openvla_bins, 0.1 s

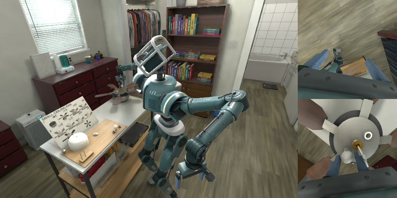R -312 -156 1795, 4 86 50, -89 26 -37, 39. L 185 372 701, 3 87 49, -94 19 -29, 110. Base. Camera 906, -4 -87 -49

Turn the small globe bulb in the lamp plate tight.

128 128 128 128 127 128 92 128 128 128 128 128 128 255 128 128 128
